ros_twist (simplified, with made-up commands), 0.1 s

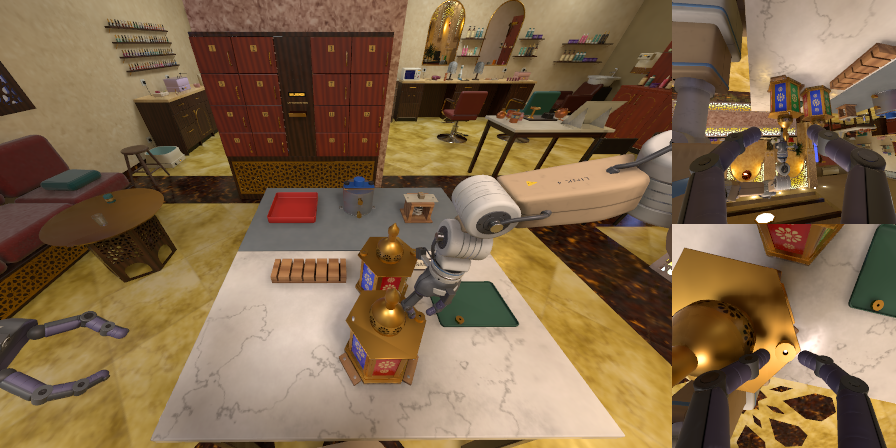R 348 -254 212, 1 5 -100, 3 -100 -5, 29, tips 0 -23 146, 0 23 147. L 304 328 320, 9 -82 -57, 99 11 0, 49, tips 0 33 146, 0 -32 147. Base. Camera 100 -11 706, 77 -12 -63, -15 -99 0

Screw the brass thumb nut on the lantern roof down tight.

right_twist: {linear: {x: -0.008, y: -0.003, z: -0.031}, angular: {x: 0.10, y: -0.30, z: 1.97}}
right_gripper: {position: 0.029}
right_thumb: {thumb_x: 0.000, thumb_y: 0.000, thumb_z: 0.000}
right_index: {index_x: 0.000, index_y: 0.000, index_z: 0.000}
left_twist: {linear: {x: 0.000, y: 0.000, z: 0.000}, angular: {x: 0.00, y: 0.00, z: 0.00}}
left_gripper: {position: 0.050}
left_thumb: {thumb_x: 0.000, thumb_y: 0.000, thumb_z: 0.000}
left_index: {index_x: 0.000, index_y: 0.000, index_z: 0.000}
cmd_vel: {linear: {x: 0.000, y: 0.000}, angular: {z: 0.00}}
